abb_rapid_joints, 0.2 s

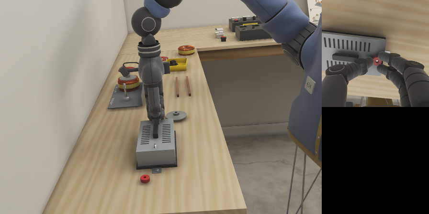R joints 141 16 -123 111 -57 40 -81, 659 12 74, 0 0 -100, -11 -99 0, 8, tips 0 -16 176, 15 15 178, -15 14 177. Torso joints 445. Camera 746 914 494, -10 -91 -40, -98 15 -9
MoveAbsJ [141.0,15.5,-122.6,110.5,-57.0,39.8,-81.0], vmax, fine, tool0;
g_MoveTo 8.0;
Set_thumb [0.0,-15.6,175.7];
Set_index [15.2,15.5,177.7];
Set_middle [-15.2,14.4,177.3];
Set_torso [445.2];

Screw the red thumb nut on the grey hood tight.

MoveAbsJ [138.8,16.7,-119.6,110.1,-61.0,38.7,-55.8], vmax, fine, tool0;
g_MoveTo 0.0;
Set_thumb [0.0,-8.2,172.9];
Set_index [15.2,7.8,175.0];
Set_middle [-15.2,8.8,174.8];
